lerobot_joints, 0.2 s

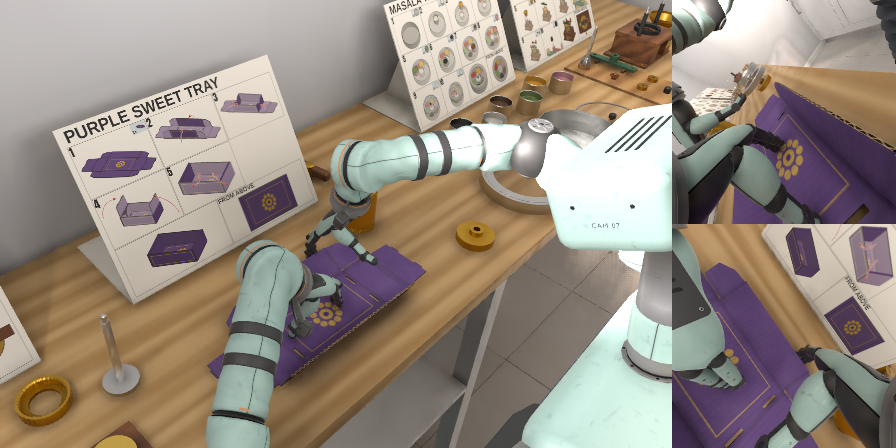R joints 95 44 -72 87 113 -100 87, 549 -80 45, -44 -5 -90, 89 11 -44, 81, tips 13 -31 89, 17 112 88, 3 111 91. L joints 62 30 -34 95 102 -95 -8, 518 17 12, 12 -3 -99, 2 100 -2, 81, tips 13 11 102, 18 -89 104, 4 -90 105. Torso joints 180. Base. Camera 45 518 784, 51 -58 -64, -73 -69 4
{"right_j1.pos": 94.6, "right_j2.pos": 44.4, "right_j3.pos": -72.2, "right_j4.pos": 86.6, "right_j5.pos": 112.9, "right_j6.pos": -100.2, "right_j7.pos": 86.5, "right_grip.pos": 100, "right_thumb_x.pos": 12.6, "right_thumb_y.pos": -31.3, "right_thumb_z.pos": 88.9, "right_index_x.pos": 17.5, "right_index_y.pos": 111.9, "right_index_z.pos": 88.4, "right_middle_x.pos": 3.4, "right_middle_y.pos": 110.7, "right_middle_z.pos": 91.0, "left_j1.pos": 62.0, "left_j2.pos": 30.1, "left_j3.pos": -33.7, "left_j4.pos": 94.8, "left_j5.pos": 102.2, "left_j6.pos": -95.4, "left_j7.pos": -7.7, "left_grip.pos": 100, "left_thumb_x.pos": 13.2, "left_thumb_y.pos": 11.1, "left_thumb_z.pos": 101.8, "left_index_x.pos": 17.7, "left_index_y.pos": -89.2, "left_index_z.pos": 104.2, "left_middle_x.pos": 3.6, "left_middle_y.pos": -89.8, "left_middle_z.pos": 105.0, "t1.pos": 179.8, "forward.pos": 0.0, "left.pos": 0.0, "turn_left.pos": 0.0}

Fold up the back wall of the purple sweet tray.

{"right_j1.pos": 95.9, "right_j2.pos": 47.8, "right_j3.pos": -73.3, "right_j4.pos": 96.5, "right_j5.pos": 108.4, "right_j6.pos": -98.7, "right_j7.pos": 96.6, "right_grip.pos": 100, "right_thumb_x.pos": 12.5, "right_thumb_y.pos": -31.5, "right_thumb_z.pos": 88.7, "right_index_x.pos": 17.6, "right_index_y.pos": 109.9, "right_index_z.pos": 89.2, "right_middle_x.pos": 3.8, "right_middle_y.pos": 110.3, "right_middle_z.pos": 90.5, "left_j1.pos": 61.6, "left_j2.pos": 29.5, "left_j3.pos": -34.6, "left_j4.pos": 93.5, "left_j5.pos": 100.7, "left_j6.pos": -95.4, "left_j7.pos": -7.8, "left_grip.pos": 91, "left_thumb_x.pos": 16.7, "left_thumb_y.pos": 4.1, "left_thumb_z.pos": 103.8, "left_index_x.pos": 17.8, "left_index_y.pos": -89.1, "left_index_z.pos": 104.3, "left_middle_x.pos": 3.3, "left_middle_y.pos": -78.4, "left_middle_z.pos": 108.4, "t1.pos": 178.8, "forward.pos": 0.0, "left.pos": 0.0, "turn_left.pos": 0.0}
